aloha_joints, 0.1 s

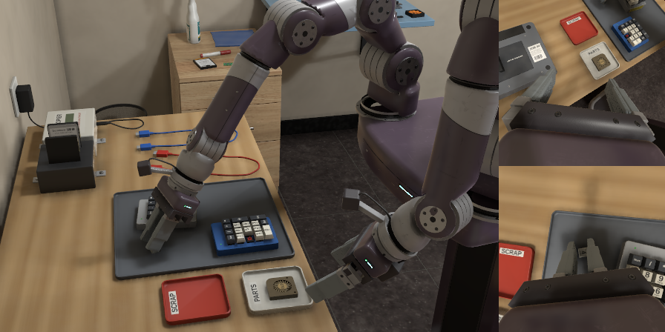R joints -9 30 55 60 106 1 73, 604 -95 30, 56 11 -82, 19 -98 0, 22. L joints 35 8 31 129 90 42 14, 367 219 137, 49 -47 -73, -72 -70 -3, 94. Torso joints 660. Base. Camera 716 924 791, -25 -82 -51, -95 30 0
[0.603, 0.148, 0.543, 2.256, 1.563, 0.731, 0.237, 1.00, -0.164, 0.532, 0.966, 1.041, 1.846, 0.017, 1.276, 0.23, 0.660, 0.000, 0.000, 0.000]

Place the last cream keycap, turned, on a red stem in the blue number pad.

[0.604, 0.148, 0.543, 2.256, 1.564, 0.731, 0.236, 1.00, -0.164, 0.527, 0.989, 1.020, 1.848, 0.017, 1.275, 0.23, 0.660, 0.000, 0.000, 0.000]
